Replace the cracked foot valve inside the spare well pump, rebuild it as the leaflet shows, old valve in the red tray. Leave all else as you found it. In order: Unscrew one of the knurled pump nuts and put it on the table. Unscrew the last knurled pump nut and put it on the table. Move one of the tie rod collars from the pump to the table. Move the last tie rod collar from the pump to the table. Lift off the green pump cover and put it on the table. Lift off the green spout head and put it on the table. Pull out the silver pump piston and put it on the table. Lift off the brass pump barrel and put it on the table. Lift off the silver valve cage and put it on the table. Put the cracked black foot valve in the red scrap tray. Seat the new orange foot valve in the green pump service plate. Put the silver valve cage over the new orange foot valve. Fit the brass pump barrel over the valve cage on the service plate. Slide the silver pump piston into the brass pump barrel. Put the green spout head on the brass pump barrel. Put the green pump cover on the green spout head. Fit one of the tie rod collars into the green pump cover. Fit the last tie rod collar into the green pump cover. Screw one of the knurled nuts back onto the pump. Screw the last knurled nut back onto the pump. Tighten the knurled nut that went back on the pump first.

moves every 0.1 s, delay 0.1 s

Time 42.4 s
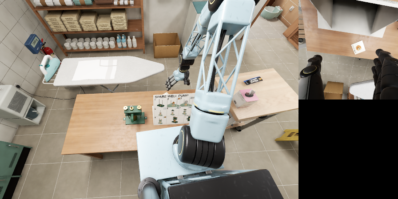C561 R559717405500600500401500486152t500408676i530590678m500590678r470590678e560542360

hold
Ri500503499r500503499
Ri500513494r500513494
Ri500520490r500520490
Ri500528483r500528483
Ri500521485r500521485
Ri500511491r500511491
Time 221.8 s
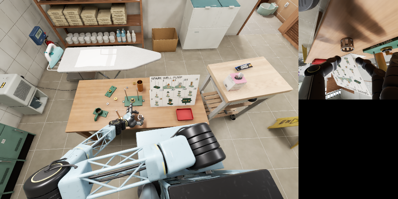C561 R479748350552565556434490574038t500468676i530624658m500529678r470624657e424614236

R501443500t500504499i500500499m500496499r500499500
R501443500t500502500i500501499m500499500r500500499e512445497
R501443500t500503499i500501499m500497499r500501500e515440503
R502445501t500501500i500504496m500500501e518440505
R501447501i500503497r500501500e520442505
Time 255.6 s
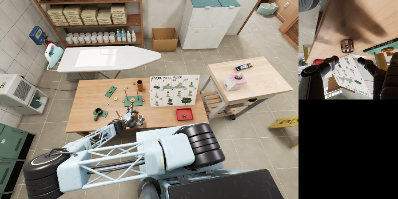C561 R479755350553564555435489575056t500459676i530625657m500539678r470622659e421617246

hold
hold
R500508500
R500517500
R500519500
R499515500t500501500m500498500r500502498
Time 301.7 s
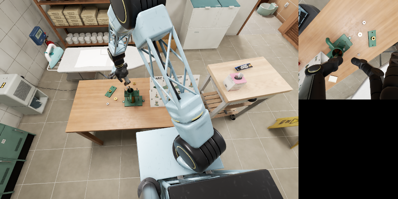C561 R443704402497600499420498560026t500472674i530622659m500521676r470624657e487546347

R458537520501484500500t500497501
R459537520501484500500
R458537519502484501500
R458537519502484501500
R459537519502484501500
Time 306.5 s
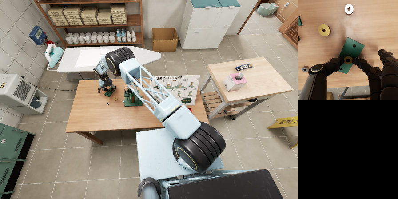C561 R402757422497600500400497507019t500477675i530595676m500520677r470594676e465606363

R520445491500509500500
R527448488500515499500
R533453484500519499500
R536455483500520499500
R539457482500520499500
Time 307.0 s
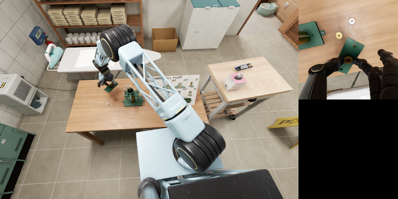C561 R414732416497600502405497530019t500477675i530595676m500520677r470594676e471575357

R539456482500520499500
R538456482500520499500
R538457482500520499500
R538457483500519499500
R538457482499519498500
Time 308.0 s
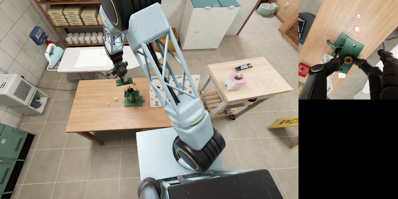C561 R452691399500600504446497584019t500477675i530595676m500519677r470594676e489532331

R518504491499509499500
R513515495500505499500
R507520497500502499500
R502517498
R500511499
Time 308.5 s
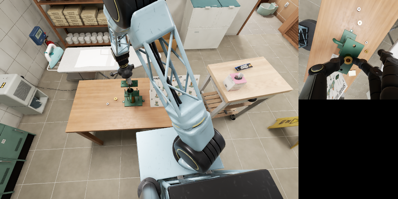C561 R459696395502600504457497590019t500477675i530595676m500519677r470594676e488533332

R500504500
R501500500
hold
hold
hold
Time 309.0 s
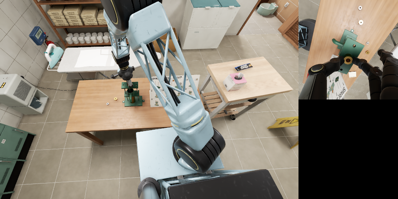C561 R459698395502600504457497590019t500477675i530595676m500519677r470594676e488534333

hold
hold
hold
R500499499
hold
hold
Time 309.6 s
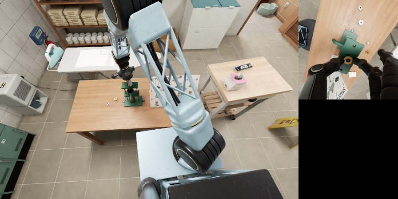C561 R459698395502600504457497590019t500477675i530595676m500519677r470594676e488534333

R501498500
hold
hold
R500500500
R500503500
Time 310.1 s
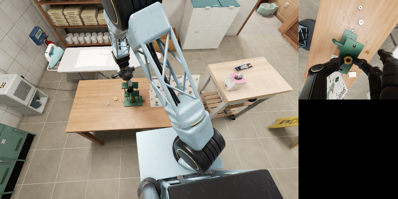C561 R459699395502600504457497590019t500477675i530595676m500519677r470594676e488534333

R501504500
R501504500
R501504500
R500504500
R500504501
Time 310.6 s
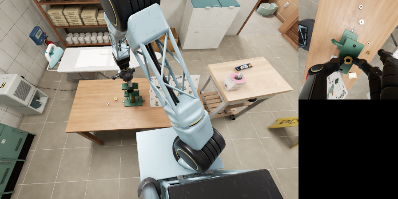C561 R460702395502600504457497590019t500477675i530595676m500519677r470594676e487536335

R501504500
R501504499
R501504499
R500504500
R500504500
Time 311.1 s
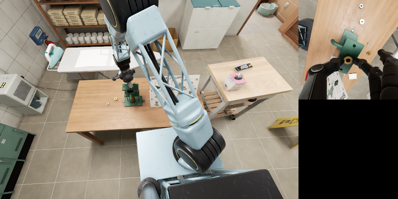C561 R460705395502600504457498590019t500477675i530595676m500519677r470594676e486538337

R500504500
R500504500
R501504500
R501504500
R501504499
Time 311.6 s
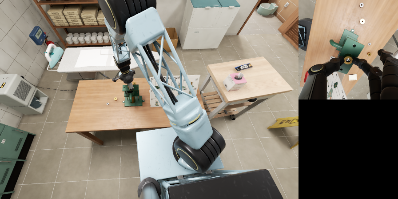C561 R460708396502600504457497590019t500477675i530595676m500519677r470594676e485540338

R500504499
R500504499
R500503500
R501503500
R501504500
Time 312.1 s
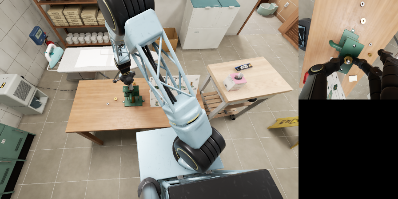C561 R460711395502600504457497590019t500477675i530595676m500519677r470594676e484542340

R500504500
R500504500
R500504500
R501504499
R501504500
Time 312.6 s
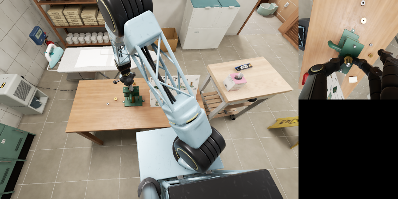C561 R460714395502600504457498590019t500477675i530595676m500519677r470594676e483544341

R501504500
R500504500
R500504500
R500503500
hold
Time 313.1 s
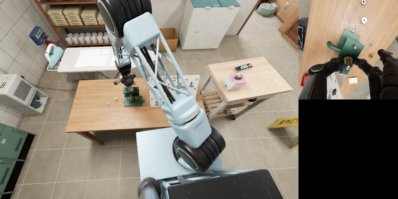C561 R459717396502600504457497590019t500478675i530595676m500520677r470594676e482546343

hold
R501503499500499500500t500514495m500479492
R501503499500498500500t500499500m500499500
Rm500500501
Rt500499500m500500499
Rt500499500m500500499
R500502500t500498500i500502499m500500499r500502499
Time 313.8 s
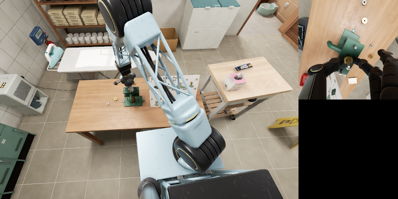C561 R460717396502600504456498590023t500476674i530595676m500523677r470594676e483546343

Rt500494501i500504498m500504500r500504498
Rt500490501i500515492m500508500r500514493
Rt500489502i500517490m500507501r500522488
R501496499t500489502i500516490r500520488e496497494
R501490499t500490502i500514490r500514490e498494491
R500488499t500497501i500511492r500509493e501492492
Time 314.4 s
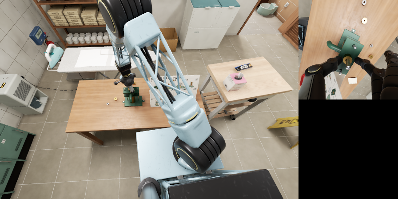C561 R460716395502600504456498590041t500466676i530614665m500530678r470617664e482545341

R500489499t500502500i500508494r500506495e503493495
R501494500t500504500i500504496e502496497
R500498500i500502498r500502498e500499499
Re499500500
hold
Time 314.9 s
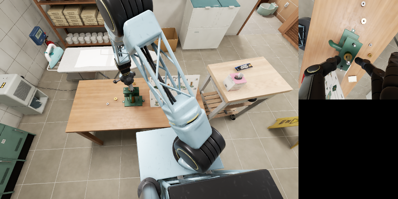C561 R460712395502600504456497590040t500467676i530621660m500530678r470624658e483543340

Ri500505496
Rt500492503m500509503
Rt500472506m500528505
Rt500453503i500501499m500543503
Rt500450497m500546498
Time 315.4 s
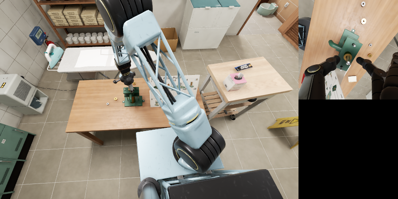C561 R460712395502600504456497590072t500452681i530625656m500548683r470625657e483543340

Rt500464494i500499501m500535495
Rt500481495
Rt500491497
hold
R501497500t500499499m500499499
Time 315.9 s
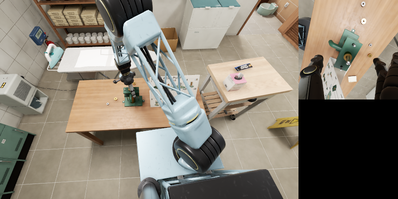C561 R460712395502600504456497590152t500409677i530625657m500590679r470625657e483543340

R500483500t500504499m500495499
R500467500t500508499m500492499
R500453499t500510500m500491500
R501447499t500510500m500490500
R500444500t500509500m500490500
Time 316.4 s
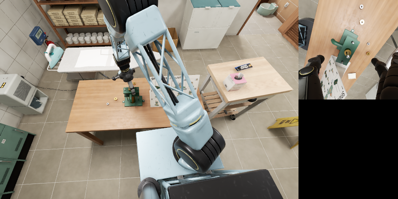C561 R460698395502600504456497590139t500418676i530625657m500580678r470625657e489532331

R500444501t500507499m500489500
R500444502t500506499m500489500
R500447505t500506499m500489500
R499459517500499500500t500507500m500489500
R498474530500497500500t500508500m500489500
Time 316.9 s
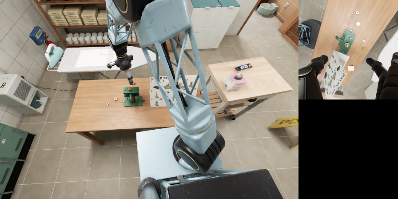C561 R460670397502600504455497589112t500428676i530625657m500563678r470625657e498521320

R493493537500496500500t500509500m500489500
R487509533500496500500t500509500m500489500
R479525516500495501500t500509500m500489495
R471535501500495501500t500509500m500488490
R468541490501495501500t500509500m500489486
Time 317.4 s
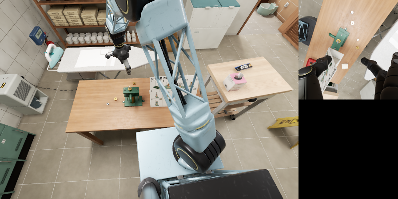C561 R453672410500600504449497586082t500440676i530625657m500545675r470625657e493529330

R466542486501495501500t500509500m500490487
R466542485501495501500t500509498m500490492
R466542485501496502500t500510493m500490496
R466542485501496502500t500511488m500498499
R466542485501495501500t500511484m500497499
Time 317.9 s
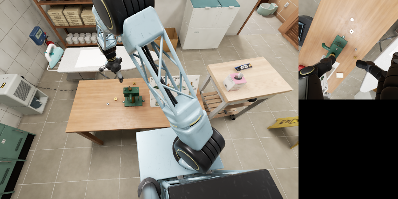C561 R435694403499600505442496581051t500454672i530625657m500529660r470625657e480541335

R466541486501495501500t500510488m500497500
R466542485500495502500t500509493e472530504
R466542486501495502500t500507498e473531503
R467542485501495501500t500506500e474532503
R467542486501495501500t500498503i500498501m500493497r500498502e475533503
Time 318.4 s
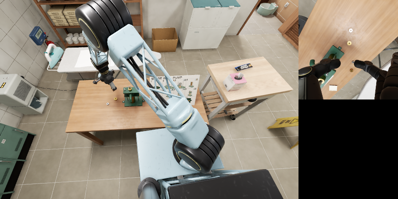C561 R418715396497600505435494576033t500469657i530625657m500526660r470625657e465557337

R469543487500495502500t500503501i500500499m500500499r500500501e475535503
R473546488501495502500i500501499m500501500e477537504
R476548489501496502500t500503499e480539505
R481551492r500501499
R485552494500499501500
